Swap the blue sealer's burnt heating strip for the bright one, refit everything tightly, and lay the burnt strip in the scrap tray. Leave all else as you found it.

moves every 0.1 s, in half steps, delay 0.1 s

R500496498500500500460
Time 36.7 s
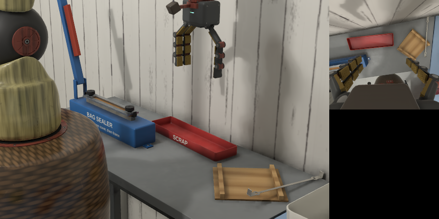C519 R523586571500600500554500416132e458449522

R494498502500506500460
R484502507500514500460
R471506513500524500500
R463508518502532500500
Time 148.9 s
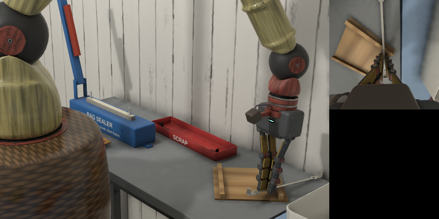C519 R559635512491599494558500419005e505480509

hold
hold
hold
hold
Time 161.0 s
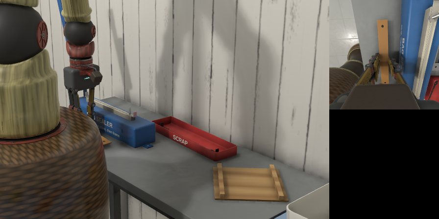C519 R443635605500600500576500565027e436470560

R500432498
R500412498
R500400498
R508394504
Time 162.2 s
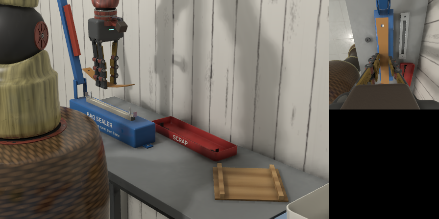C519 R460606620499600499576501565027e441459551

R498526496
R498518498
R500514500
R500510498
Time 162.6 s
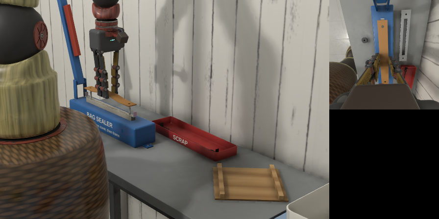C519 R460613620500600500576500565027e442463555

R500506494
R500502494
R500502496
R500504498
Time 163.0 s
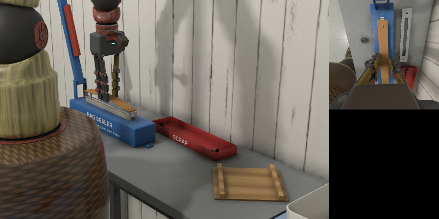C519 R460615619500600500576500565027e443464556

R502504498
R500504500
R500504500
R498504500
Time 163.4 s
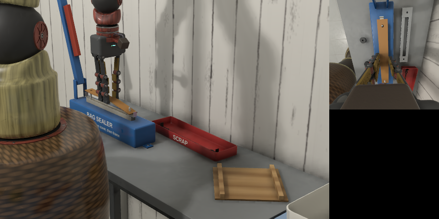C519 R460617620500600500577500564027e443465557

R496504498
R496504496
R498504496
R500506496
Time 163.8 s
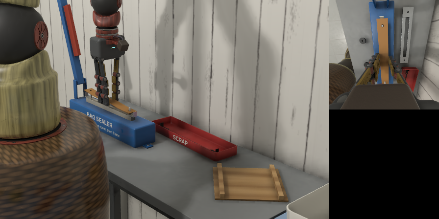C519 R460618620500600500576500565027e443465558

R500510496
R500510496
R500508498
R500504498
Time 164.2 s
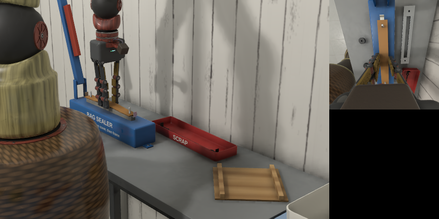C519 R460621620500600500576500565027e444467559

hold
hold
hold
R500496498500500500513
hold
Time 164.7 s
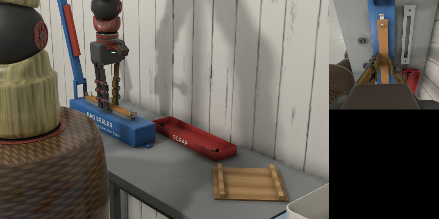C519 R460621620500600500576500565027e444467560

hold
hold
hold
hold
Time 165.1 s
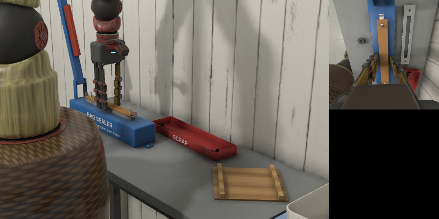C519 R460621620500600500576500565041e444467560

R498488496
R498476496
R504462510502500500512
R511452531
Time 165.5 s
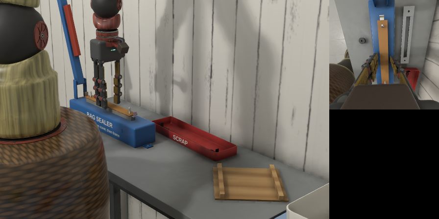C519 R460619620500600500576500565041e443466558

R521458561
R530474587
R534506598
R532536596
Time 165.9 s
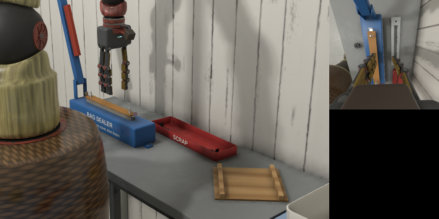C519 R465612633500600500576500565053e445467561

R523564569
R512582535
R504576508502500498500
R498556498
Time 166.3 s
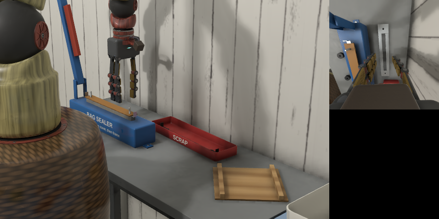C519 R470626646499600499576501565053e449479575

R498528498
R498510496
hold
hold
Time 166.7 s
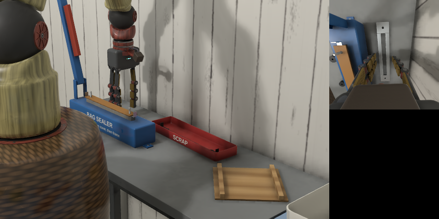C519 R469632646500600500576500565053e450484578

hold
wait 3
R500504498
R500512498
R500518498
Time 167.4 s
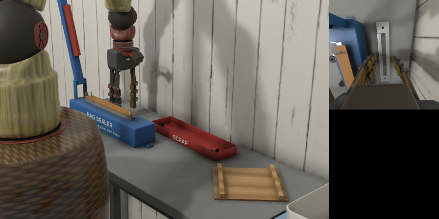C519 R469634646500600500576500565053e450485579

R500520498
R500518498
R500514498
hold
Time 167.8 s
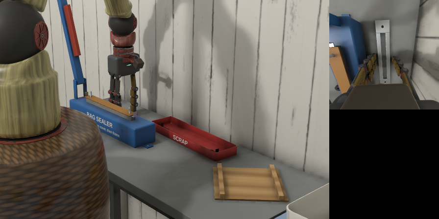C519 R470638646500600500576500565053e450488580

hold
hold
R498496496500500500481
hold
hold
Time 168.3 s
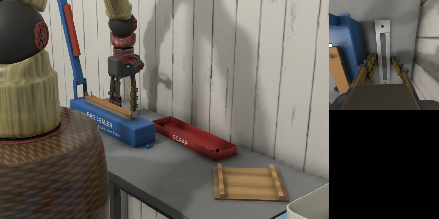C519 R469638646500600500576500565052e450488581

hold
hold
hold
hold
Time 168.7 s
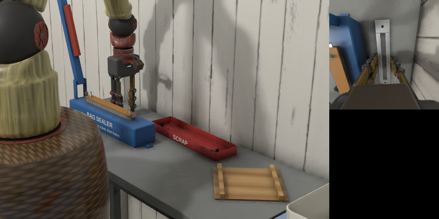C519 R469638646500600500576500565039e450488581

R500498498500500500493
hold
hold
hold
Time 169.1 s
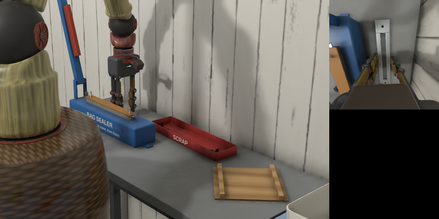C519 R469638646500600500576500565039e450488581

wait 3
R500484496
R500468496
R500440498
R498418498
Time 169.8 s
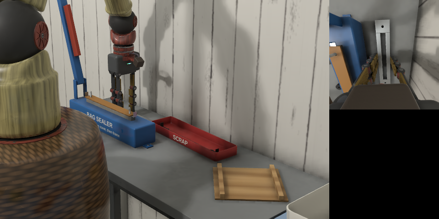C519 R470633646500600500576500565039e450485578

R498396494
R495390484
R486404457
R475428427
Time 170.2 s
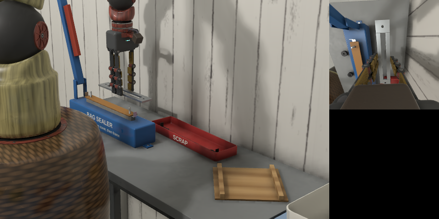C519 R468613643500600500576500565039e447472568

R466460404
R465482400
R468504410
R477512433
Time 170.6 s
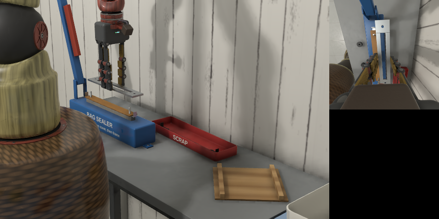C519 R461609624500600501576499565039e442462555

R488518463
R497518486
R500510496
hold
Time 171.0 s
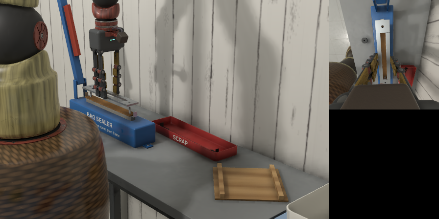C519 R460613620500600500576500565039e442463555

hold
hold
hold
hold
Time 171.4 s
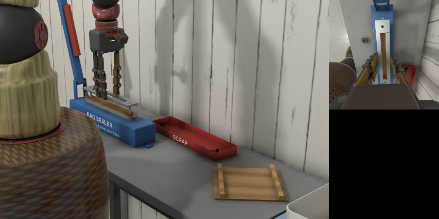C519 R460613620500600500576500565039e442463555

R500498498
R500502498
R500506498
R498508498
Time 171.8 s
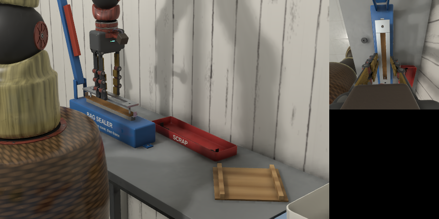C519 R460614620500600500576500565039e442463555

R498508496
R498508496
R500508496
R500508498
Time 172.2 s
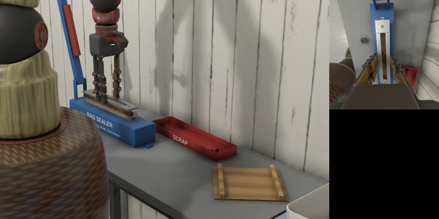C519 R460616620500600500576500565039e443465557

R500508498
R500508498
R500508498
R500504498
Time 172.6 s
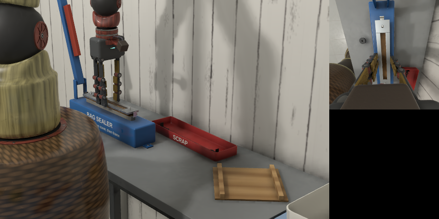C519 R460618620500600500576500565039e443466558

hold
hold
R498496496502500500512
hold
R498498496500500500500
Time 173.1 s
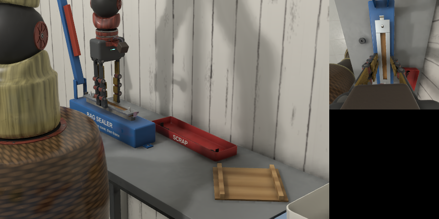C519 R460619620500600500576500565039e443466558

R500498498
hold
hold
R500492496
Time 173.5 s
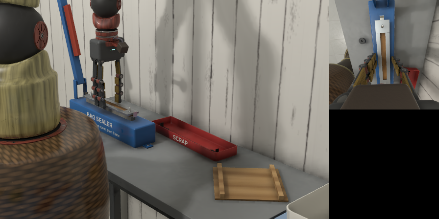C519 R460619620500600500576500565051e443466558

R498482496
R494470496500496500500
R484458495500484500500
R472458493500474500486
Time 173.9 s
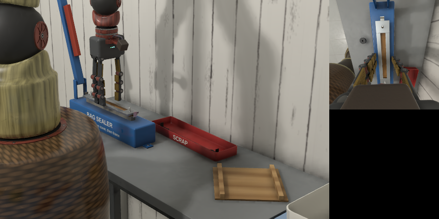C519 R460617620500600500576500565051e443465557

R464468492500466500500
R458482492500464500500
R454490492500464500500
R448496490500464500500
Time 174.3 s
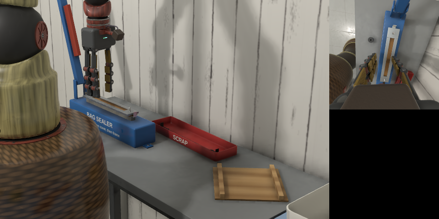C519 R452611619501600500558500582043e437461552

R446498490500462502500
R446502490500462502500
R450510490500464502500
R456518490500464500500
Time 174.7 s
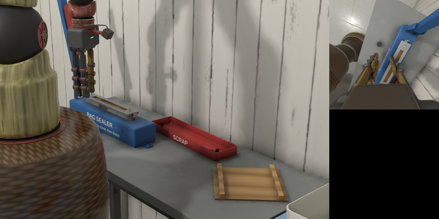C519 R443611617500600500537500593037e434460551

R464526492500464500500
R472532493500464500500
R482540495500464502500
R488546495500462502500
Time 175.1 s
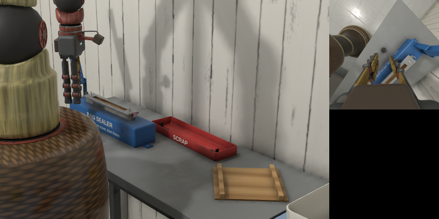C519 R434617616501600500510500600037e430464556

R494552496502462502500
R496550496502468500500
R498540498502478500500
R498526498
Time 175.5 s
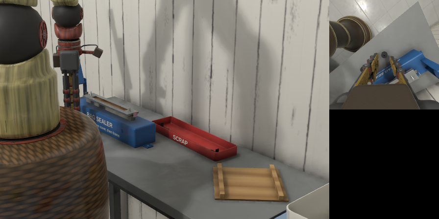C519 R433628616500600500485500599037e430470562

R500510496500496500500
hold
hold
hold
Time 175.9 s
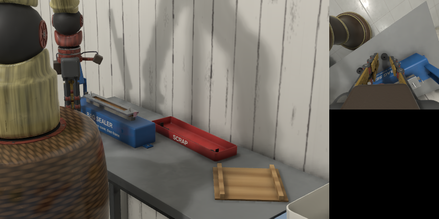C519 R433631616500600500482500598037e430471563

hold
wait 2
R498504498
R498512498
R498518498
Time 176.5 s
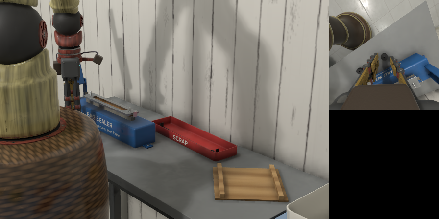C519 R433632616500600500482500598037e430472564

R500518500
R500518498
R500514498
hold
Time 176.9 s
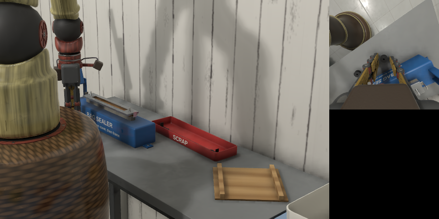C519 R433636616500600500482500598037e430474566

hold
hold
R500498496500500500484
hold
hold
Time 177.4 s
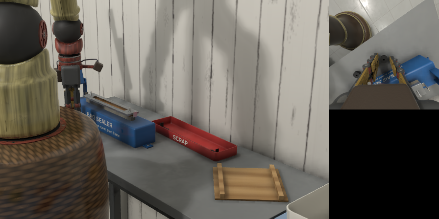C519 R433637616500600500482500598037e430475567

hold
hold
hold
hold
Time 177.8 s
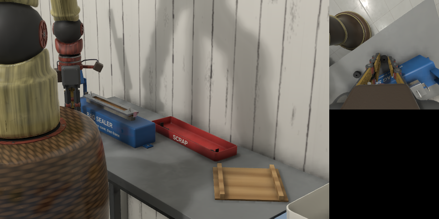C519 R433637616500600500482500598025e430475567

hold
R498496498502500500495
hold
R500496496500500500500
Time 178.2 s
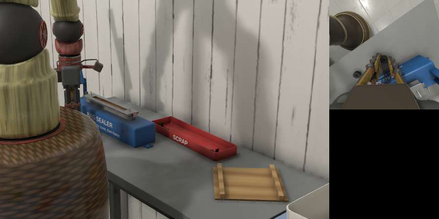C519 R433637616500600500482500598024e430475567

R500496498
hold
hold
hold
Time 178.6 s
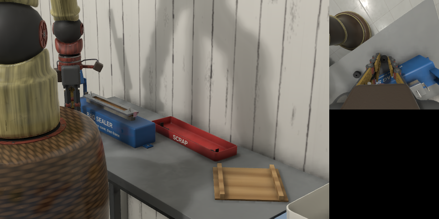C519 R433637617500600500482500598024e430475567

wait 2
R500486496
R500472496500498500500
R500452498500488500500
R500438500500474500500
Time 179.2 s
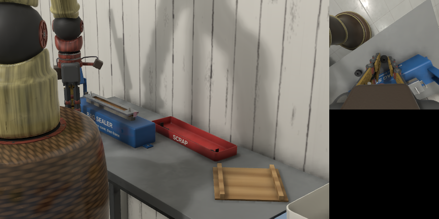C519 R433632616500600500479500598024e430471564

R500432498500466500500
R500432498500462500500
R500436502500462500500
R502440506500462500500
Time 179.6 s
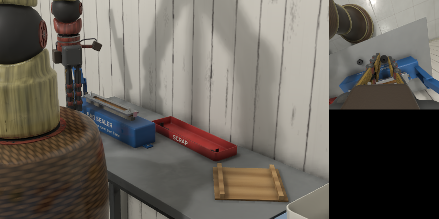C519 R433619617500600501455499589024e430464556

R505448512498464500500
R509456518498462500500
R515462529500462500500
R516472535500462500500
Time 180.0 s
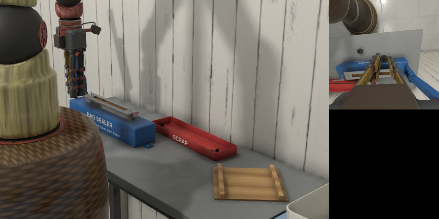C519 R435611620500600500436500577024e430461553

R520480543500464500500
R524488547500464500500
R524494547502462500500
R522498547502462500500
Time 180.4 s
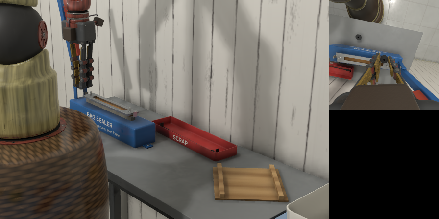C519 R440608630500600499416500554024e433463558

R520502543502466500500
R518508537502472500500
R513514525502480498500
R506518510500488498500
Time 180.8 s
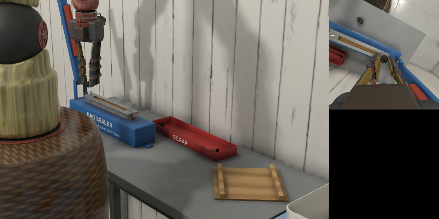C519 R444609638500600500407500537024e434466562

R500512500
R498502496502498500500
hold
hold
